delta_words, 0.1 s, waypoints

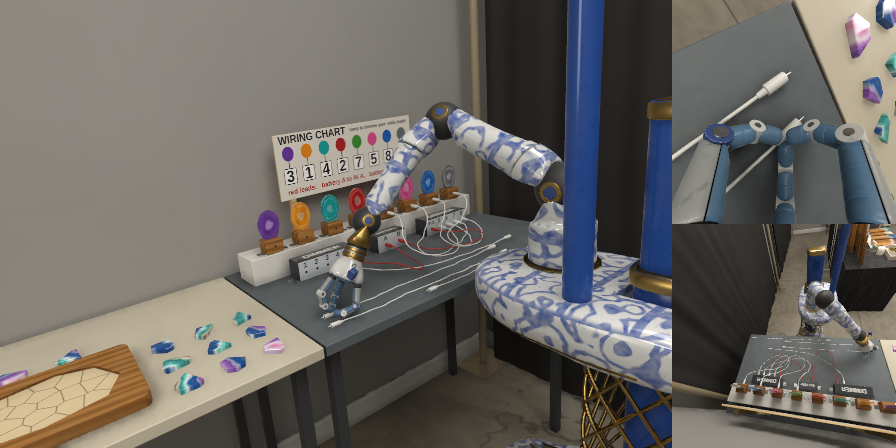R -69 523 1057, -45 84 -31, -83 -26 49, 6, tips 0 -11 132, 10 6 130, -9 7 132. Base. Camera 1347, -3 26 96, 99 11 0

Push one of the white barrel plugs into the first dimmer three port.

R left 1 up 5 near 1 tipaway 0 close 6t500503498i497498499m503496497 B500500500
